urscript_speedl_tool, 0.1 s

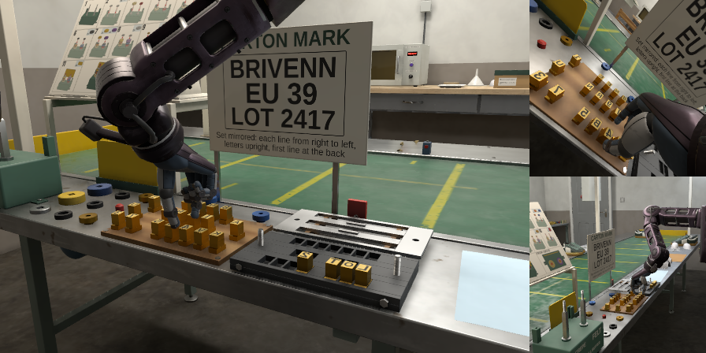R -117 198 571, 1 100 -1, 50 1 87, 18, tips 13 18 105, 13 60 105, 6 37 62, -8 34 56, -18 33 50. Base. Camera 242, 0 24 97, 100 1 0

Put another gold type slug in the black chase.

speedl(in_tool([0.001, 0.000, 0.089, 0.00, 0.00, 0.00]), a=5)
rq_move(226)
set_thumb([0.000, 0.000, 0.000])
set_index([0.000, -0.010, 0.000])
set_middle([0.000, 0.000, 0.000])
set_ring([0.000, 0.000, 0.000])
set_little([0.000, 0.000, 0.000])
set_base([0.000, 0.000, 0.00])
